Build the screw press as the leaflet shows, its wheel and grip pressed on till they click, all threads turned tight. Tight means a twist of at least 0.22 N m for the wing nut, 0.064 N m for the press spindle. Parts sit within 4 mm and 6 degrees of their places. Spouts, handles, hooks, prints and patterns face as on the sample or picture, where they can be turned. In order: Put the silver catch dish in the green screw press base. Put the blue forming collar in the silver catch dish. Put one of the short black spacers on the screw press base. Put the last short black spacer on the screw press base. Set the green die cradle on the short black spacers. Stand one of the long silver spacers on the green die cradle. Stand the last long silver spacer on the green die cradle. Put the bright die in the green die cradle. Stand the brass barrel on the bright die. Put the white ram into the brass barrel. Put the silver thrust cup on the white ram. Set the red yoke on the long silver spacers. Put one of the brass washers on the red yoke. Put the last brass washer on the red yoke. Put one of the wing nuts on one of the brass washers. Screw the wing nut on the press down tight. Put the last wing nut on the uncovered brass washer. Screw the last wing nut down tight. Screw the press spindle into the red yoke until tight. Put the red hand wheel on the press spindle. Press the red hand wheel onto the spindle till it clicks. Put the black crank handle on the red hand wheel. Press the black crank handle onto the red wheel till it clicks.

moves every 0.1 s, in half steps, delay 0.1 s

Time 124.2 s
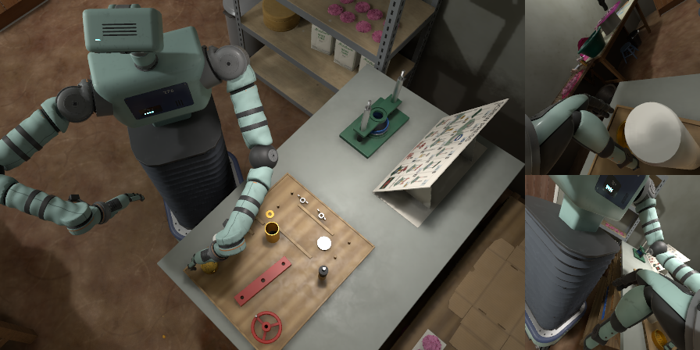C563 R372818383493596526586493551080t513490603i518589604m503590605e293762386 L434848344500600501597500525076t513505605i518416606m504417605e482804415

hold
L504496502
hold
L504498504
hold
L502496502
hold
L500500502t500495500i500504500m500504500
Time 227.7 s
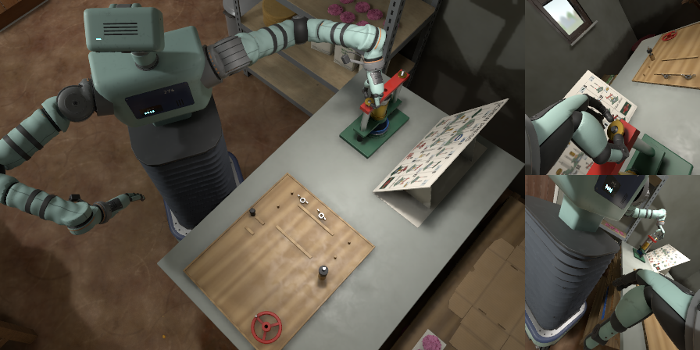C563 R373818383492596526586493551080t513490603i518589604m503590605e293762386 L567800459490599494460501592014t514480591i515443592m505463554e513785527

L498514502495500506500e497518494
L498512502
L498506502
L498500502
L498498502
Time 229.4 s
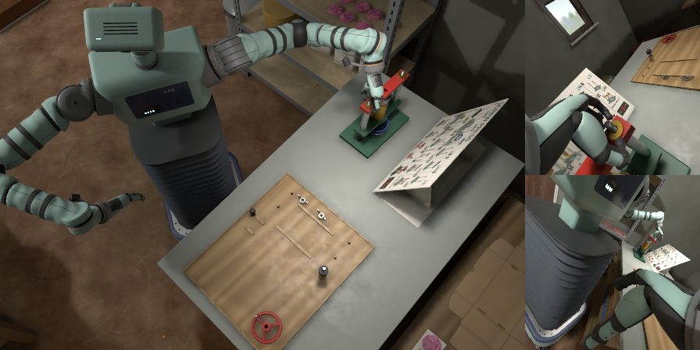C563 R373818383492596526586493551080t513490603i518589604m503590605e293762386 L567804459487599492460502592024t513486591i514436592m505463557e512788526

L498492502m500500505
L498484500
L496474500m500500503
L496462502m500500501
L498462502
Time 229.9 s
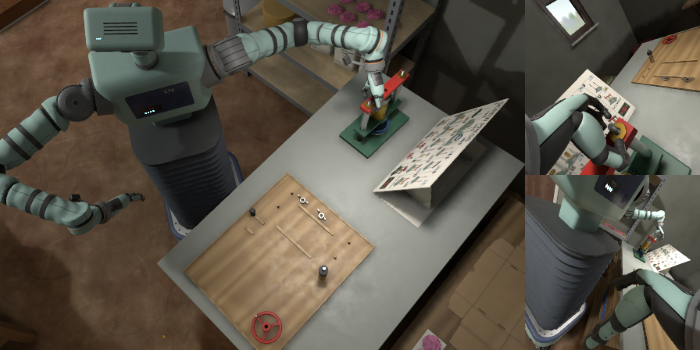C563 R373818383492596526586493551080t513490603i518589604m503590605e293762386 L567801459487599492460502592024t513487590i514435591m505463563e513786526

L498472502m500500499
L498484502
hold
hold
hold
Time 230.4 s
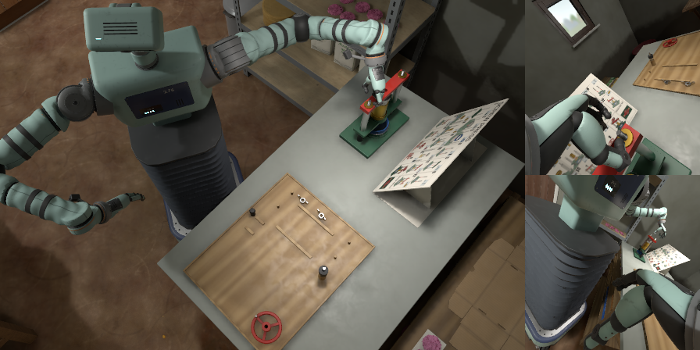C563 R373818383492596526586493551080t513490603i518589604m503590605e293762386 L567795459487599492460502592024t513487590i514435591m505464562e514782527

Lt500500501i500499501
Lt502503507i500494508m499499510
Lt501511512i501485513m498488529
Lt502519512i503481511m498469540
Lt501521507i504486506m499451533
Lt499513502m500461516
Lt498506500i502496500m500472503
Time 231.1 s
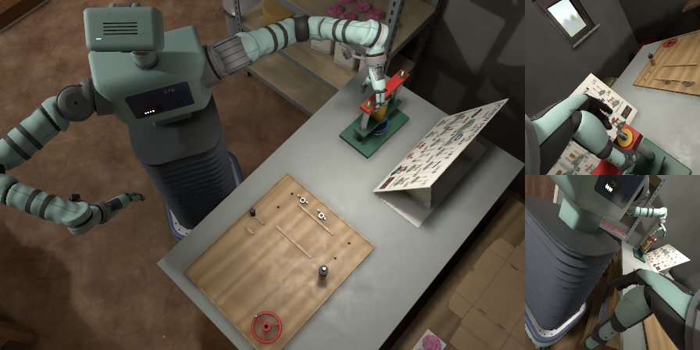C563 R373818383492596526586493551080t513490603i518589604m503590605e293762386 L567795459487599492460502592072t515506604i516414605m503429605e514782527

Lt498502499
hold
hold
Lt500501500
hold
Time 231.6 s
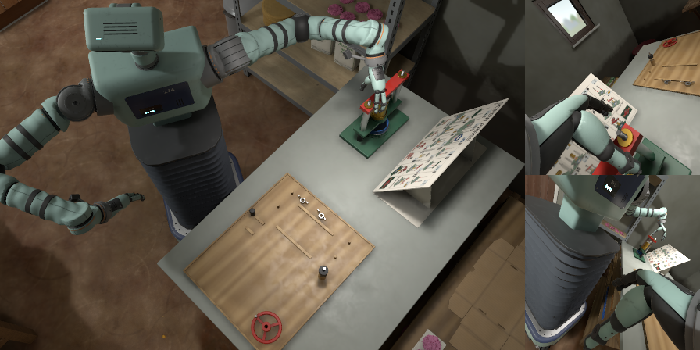C563 R373818383492596526586493551080t513490603i518589604m503590605e293762386 L567795459487599492460502592080t513510603i518413605m503411605e514782527

hold
hold
L498496502i500501500m500501500
L498490502t500499500
L498486502t500495502i500503501m500502501
L498486502t500498501i500499500m500502500
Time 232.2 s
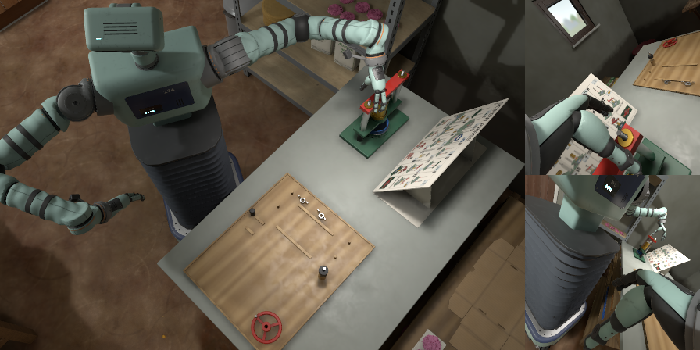C563 R373818383492596526586493551080t513490603i518589604m503590605e293762386 L567795459487599492460502592080t513510603i517416606m503411605e514782527

L498486502t500495501i500497499m500501500
Lt500492502i501500500m500502500
Lt500499500i500498499m500499500
Lt500497501i500501500m500502500
Lt500497500i500501500m500502500
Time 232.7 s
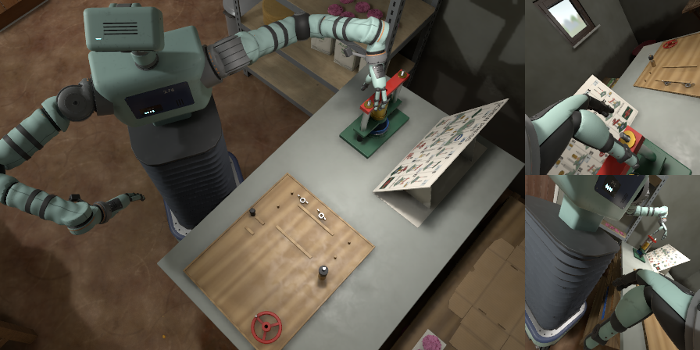C563 R373818383492596526586493551080t513490603i518589604m503590605e293762386 L567793459487599492460502592075t513503606i518417606m503413606e515781527

R498496502 L498496502m500503500
R498488502e500500504 L498488502498500500500t500504499i500496499m500501500e497484506
R498474502e499496508 L498472504i500496499e497458516
R498460502e499484510 L497458506i500495499e498436520
R498450504e499476510 L498450504i500495499e501430516
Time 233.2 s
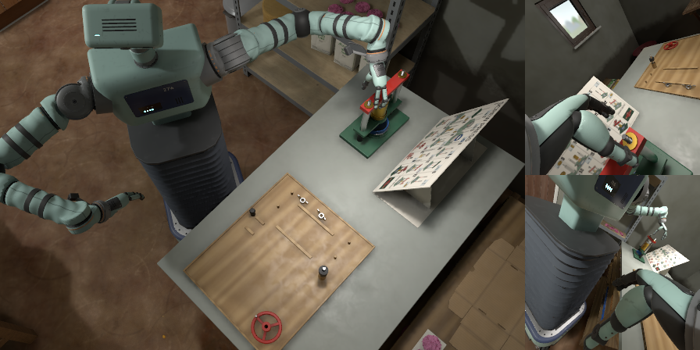C563 R373815383492596525586493551080t513490603i518589604m503590605e293761387 L567790459487599491460503592075t513505605i517419607m503415606e514776528

R498442502e499468510 L498440502e503428512
R498450500e501468508 L498448500e501440510
R498458500e501470508 L498456500e501448508
R498458502e501470508 L498456500e501450508
R500458502e501470506 L498458500e501452506
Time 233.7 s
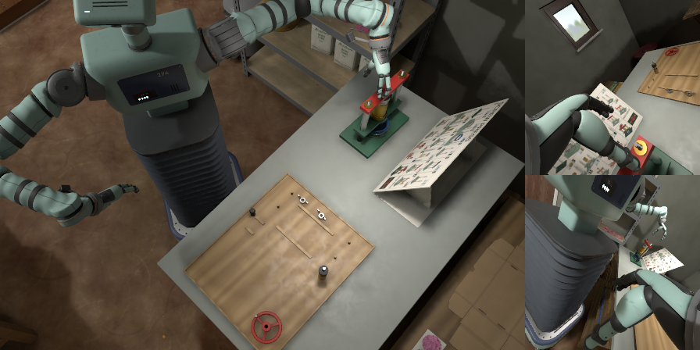C563 R373802383492596526586493551080t513490603i518589604m503590605e293753389 L567776460487599491460503592078t513507604i517416606m503415606e515758532

R498462500e501472506 L498460500e501456506
R498464500e501472506 L498460500e499456506
R498468502e503474506 L498466502e499456506
R498478500e503482506 L498478502e499466506
Re504496502 L498490500
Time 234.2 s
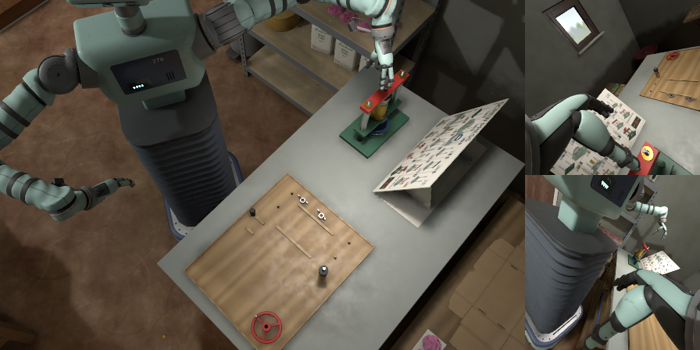C563 R373791383492596526586493551080t513490603i518589604m503590605e294744391 L567766460487599491460503592079t513507604i517416606m503415606e515744533

hold
hold
hold
hold
L491500493500504500500t500496500i500501500m500503500
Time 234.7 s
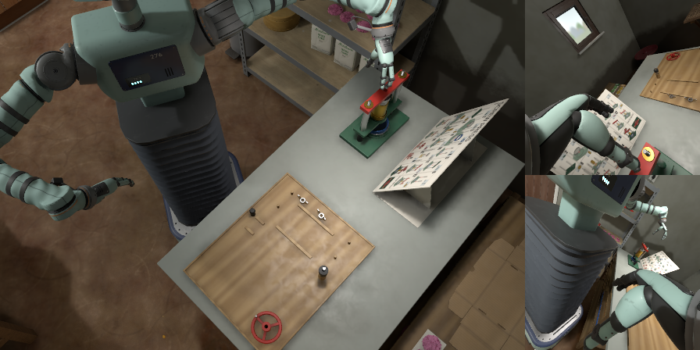C563 R373791383492596526586493551080t513490603i518589604m503590605e294745391 L567766459487599491460503592079t513507604i517416606m503415606e515743533

L479506484502508498500t500490500i500506500m500509500
L467522469502516498500t500488500i500508499m500511500
L456540454500524498500t500489500m500511500
L447552443500530496500t500489500m500512500
L443558441502532496500t500488500i500505499m500512500
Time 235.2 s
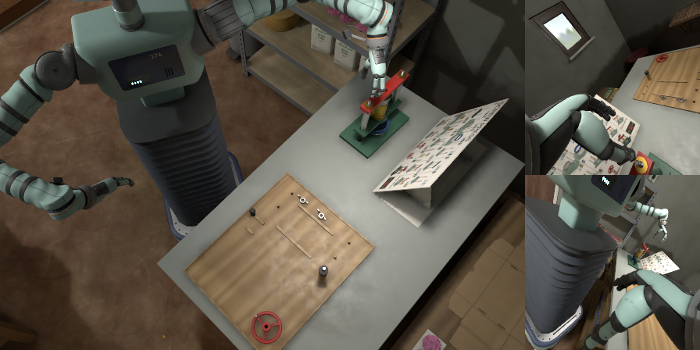C563 R373791383492596525586493551080t513490603i518589604m503590605e294744391 L559773451487599494474502597055t513494605i517425606m503427606e516748530

L441560441500532496500t500496500i500511500m500505500
L441560441500532496500t500497500i500512500m500505500
L441562441500532496500t500497500i500505500
L443564443500532496500i500504500
L443566443498532496500t500499500
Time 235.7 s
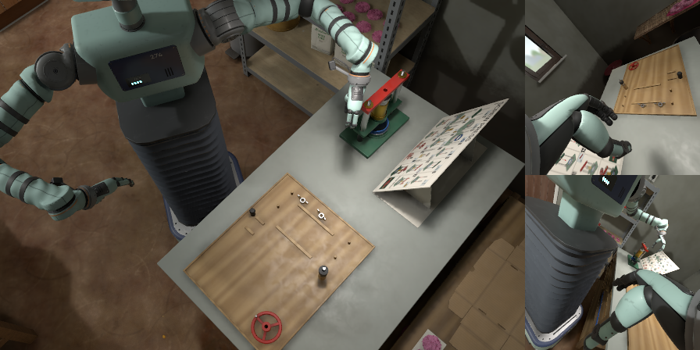C563 R373791383492596525586493551080t513490603i518589604m503590605e294744391 L545789436490600499501501600038t513487605i517436605m503437606e519754524

L443566445498532496500t500495499i500506499m500502499
L443566445498532496500t500499500i500501500m500500499e503552448
L445568445498530496500e497558444
L447570445498530496500m500499500
L446570447498530496500
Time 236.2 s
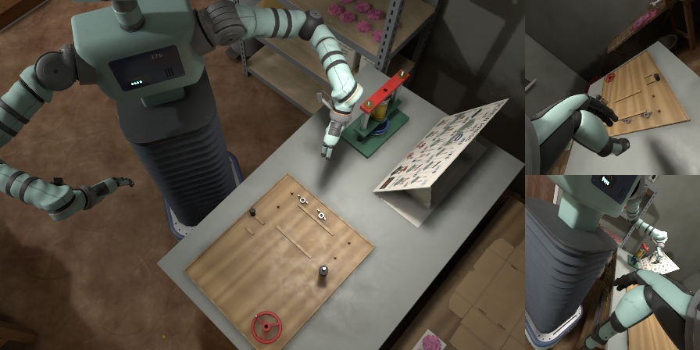C563 R373791383492596526586493551080t513490603i518589604m503590605e294744391 L529811419495600501534500594033t513483605i517438605m503438605e520770507

L448570447498530496500
L452572448498530496500
L456574454498528496500
L461572460498526498500
L472564471498522498500
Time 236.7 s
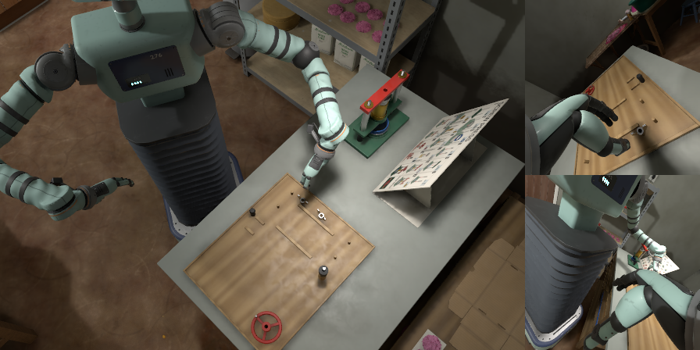C563 R373791383492596526586493551080t513490603i518589604m503590605e294744391 L517830406498600502557500582033t513484605i517438605m503438605e516781493

L483554483498516498500e473532466
L491538493498510498500
L496522500498506498500
L500508502498504498500
hold
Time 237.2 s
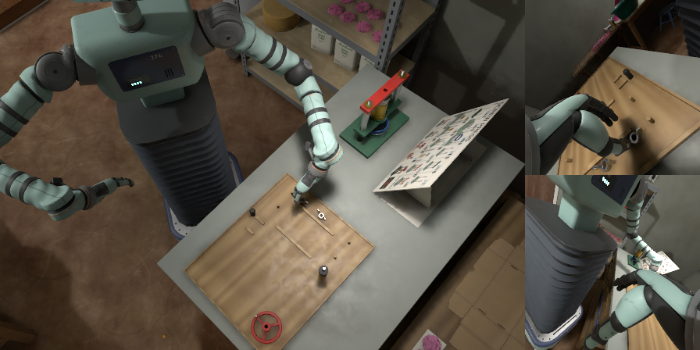C563 R373791383492596526586493551080t513490603i518589604m503590605e294744391 L513844401500600501568500573033t513484605i517438605m503438605e510788484

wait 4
L500496502
hold
hold
L500506502t500496500i500503500m500502501
L500514502t500497499i500502499m500500501
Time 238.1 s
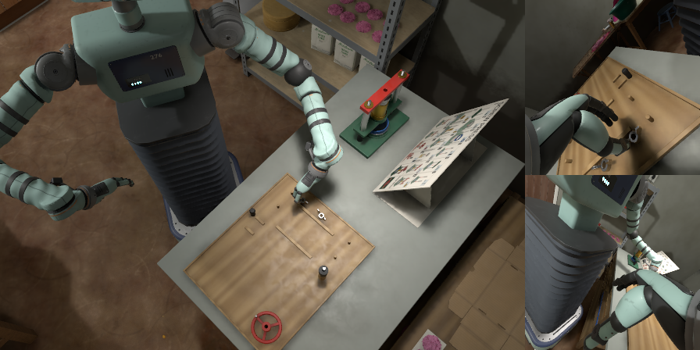C563 R373791383492596526586493551080t513490603i518589604m503590605e294744391 L513845401500600500569500573032t513483605i517438605m503438605e510788484

L498522502t500493499i500504500m500502500
L498528502500502500500t500499500i501500500
L500530502t500497500i500502500m500502499
L500528502t500501500i500501500m500502500
L500522502t500498500i500502500m500501500
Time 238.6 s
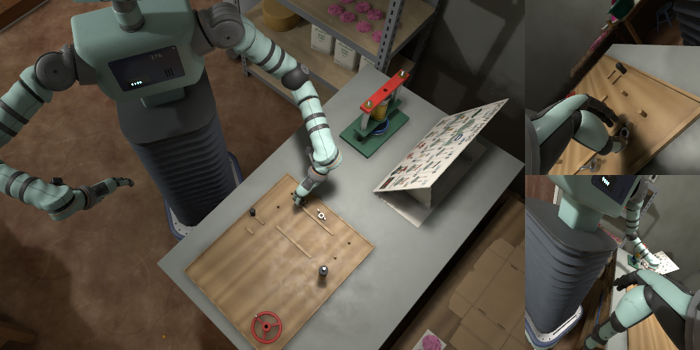C563 R373791383492596526586493551080t513490603i518589604m503590605e294744391 L513852401500600500569500572026t513479604i518441605m503440605e508790482

L500514502t500494499i500504500m500502500
L502504504t499500500i500501500m500501500
L503498506t500502500i500499500
L507496509
L509496511
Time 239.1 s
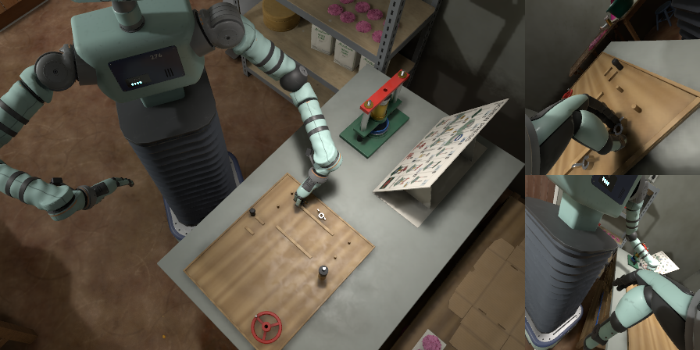C563 R373791383492596526586493551080t513490603i518589604m503590605e294744391 L514855402500600500569500572024t513479604i518442605m504441605e507791481

L507498511
L505498508
L502500504
L500504502
L498506500
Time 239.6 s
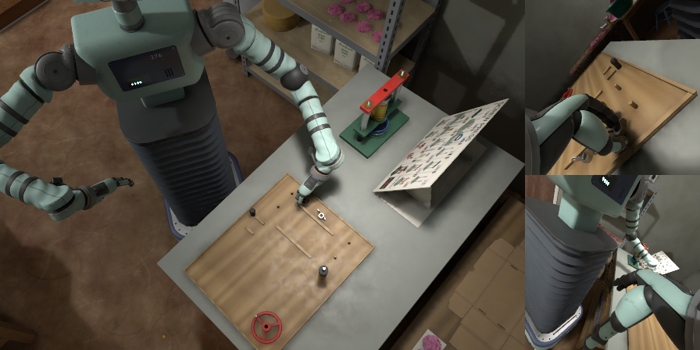C563 R373791383492596526586493551080t513490603i518589604m503590605e294744391 L515856403500600500569500572025t513479604i518442605m504441605e507791482

L496504500
L498500500
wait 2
Lt500498500i500502500m500502500
Lt500496500i500505500m500505500
hold
Lt500496500i500505500m500505500
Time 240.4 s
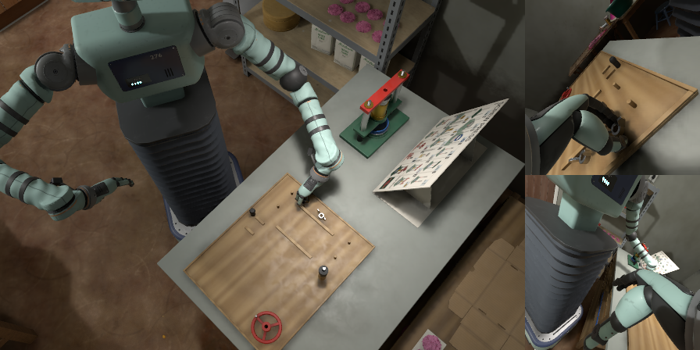C563 R373791383492596526586493551080t513490603i518589604m503590605e294744391 L515857403500600500569500572022t513478604i518443605m504443605e507791481

Lt500497500i500505500m500505500
Lt500497500i500505500m500505500
Lt499501500i500502500m500501500
Lt500496499i500502499
Lt501490497i500504498m500501498
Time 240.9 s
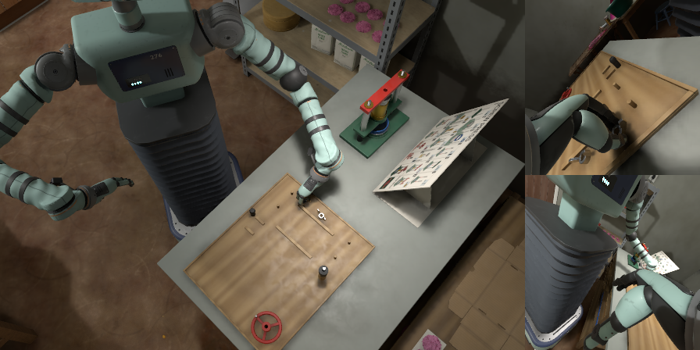C563 R373791383492596526586493551080t513490603i518589604m503590605e294744391 L515857403500600500569500572014t513476605i518449606m503449606e507791481

Lt501487496i500506497m500503498
hold
Li499507498m500505499
hold
hold
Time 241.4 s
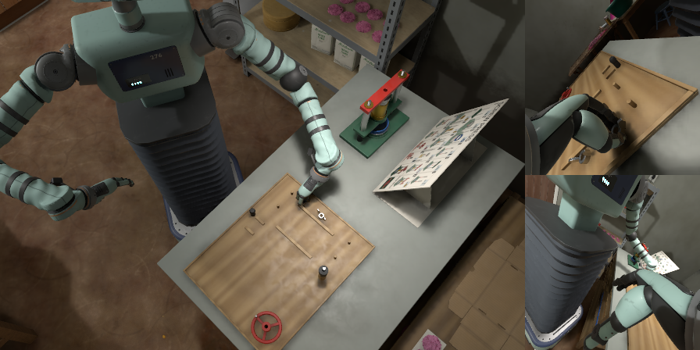C563 R373791383492596526586493551080t513490603i518589604m503590605e294744391 L515857403500600500569500572012t513473604i518449605m503448605e507791481

L498492502
L500484502
L500468502500498500500
L500448502500496500500
L502426504500490500500
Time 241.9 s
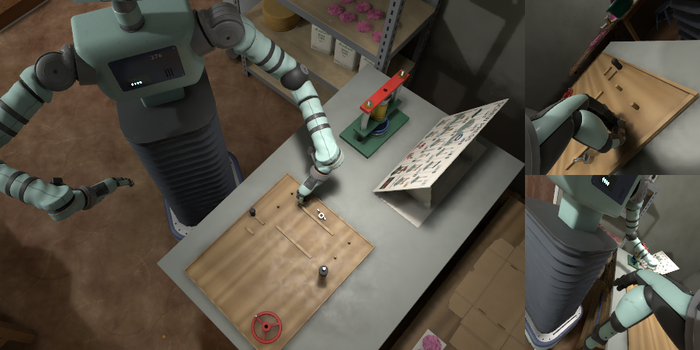C563 R373791383492596526586493551080t513490603i518589604m503590605e294744391 L515852403500600500569500573012t513473604i517449605m503449605e509789484

L503408506500484502500
L509398513500482502500
L517396517500480500500e531458539
L524400526500480500500
L533406535500480502500
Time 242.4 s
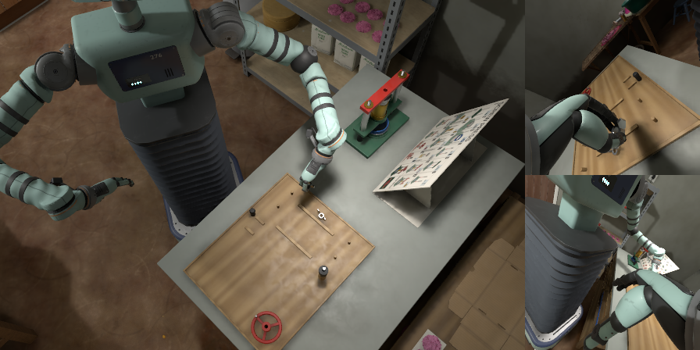C563 R373791383492596526586493551080t513490603i518589604m503590605e294744391 L518827406501600500556499583012t513473604i517449605m503449605e518778495

L542416544500478502500
L550426552500478500500
L557434557500478500500e507454555
L563440562500476500500e501460552
L567444562500476500500
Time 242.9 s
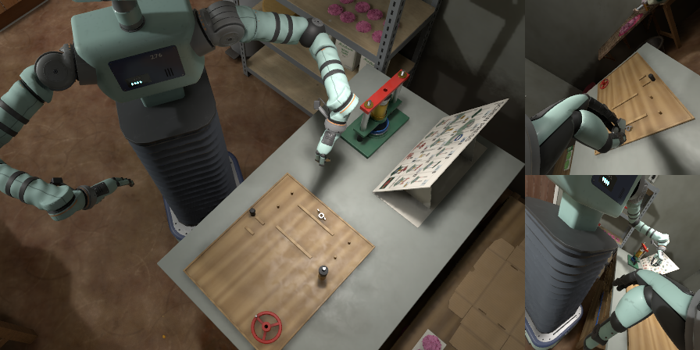C563 R373791383492596526586493551080t513490603i518589604m503590605e294744391 L529808417500600500540500592012t513473604i517449605m503449605e521767507

L569448562500476500500
L571452560502476500500
L573454561502474500500
L575456561500474500500
L575460563500474498500
